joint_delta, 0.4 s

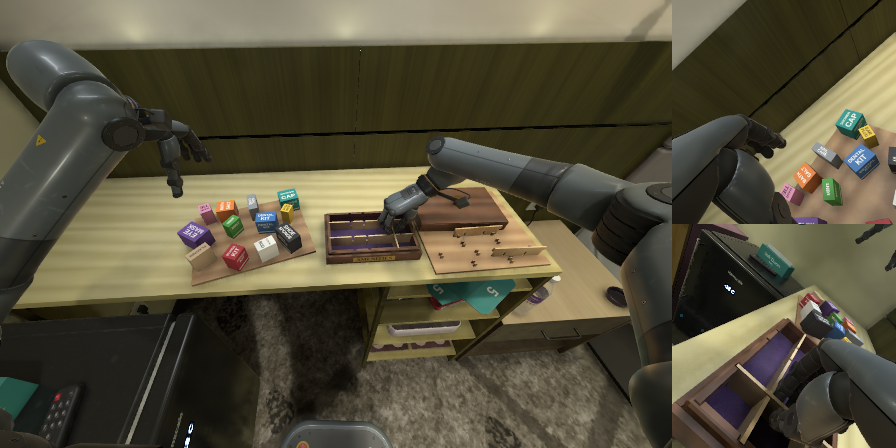R joints 74 53 -81 70 138 -67 -85, 601 -152 41, -3 11 -99, -21 97 11, 3, tips 16 38 123, 25 58 125, 6 56 124, -14 43 56. L joints 27 63 -2 125 58 -96 39, 546 305 267, 0 0 -100, -100 0 0, 96, tips 17 13 122, 29 -106 123, 6 -107 125, -18 -107 121. Torso joints 665. Base. Camera 130 2 560, 69 1 -73, 2 -100 0

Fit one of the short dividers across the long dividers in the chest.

R529544506553503508559516t500491500i501507500m500508500r500499505 L499500501502500500500500 B500500500
